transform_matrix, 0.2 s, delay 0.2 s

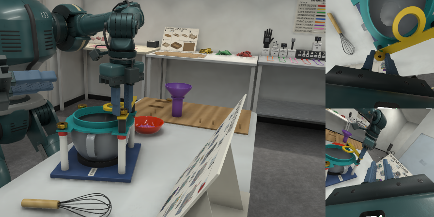R 568 -218 307, 24 97 -1, 69 -16 71, 20. L 551 1 199, -1 1 -100, 5 100 0, 29. Base. Camera 1096 -540 439, -58 76 -29, 79 62 4
right matrix: -0.684 0.689 0.242 0.568 0.178 -0.164 0.970 -0.218 0.708 0.706 -0.010 0.307; gripper: 0.020
left matrix: -0.999 0.046 -0.007 0.551 0.046 0.999 0.005 0.001 0.007 0.005 -1.000 0.199; gripper: 0.029
base: 0.000 0.000 0.000

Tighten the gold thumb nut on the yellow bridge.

right matrix: -0.683 0.689 0.242 0.569 0.178 -0.164 0.970 -0.218 0.708 0.706 -0.010 0.307
left matrix: -0.520 0.854 -0.003 0.549 0.854 0.520 -0.001 -0.001 0.001 -0.003 -1.000 0.199; gripper: 0.000
